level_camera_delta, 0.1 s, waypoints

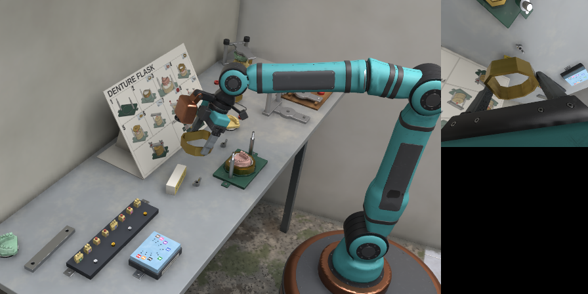R 17 996 1368, -39 90 -17, 40 0 -92, 89. Camera 1142, 5 59 80, 100 -8 0

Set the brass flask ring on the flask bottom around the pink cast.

R603482541500449499490
